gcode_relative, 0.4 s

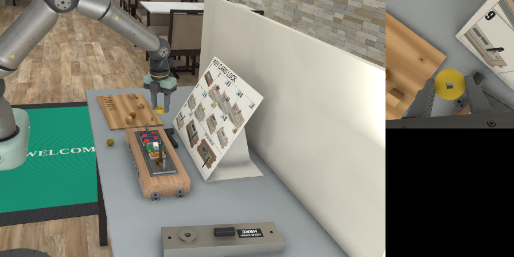R 605 29 87, 8 8 -99, 72 -70 0, 40. Base. Camera 286 -1308 656, 29 86 -43, 96 -29 6

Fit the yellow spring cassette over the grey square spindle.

G91 G1 X-25.4 Y-111.5 Z19.7 A0.2 B0.0 C14.7 S30.2
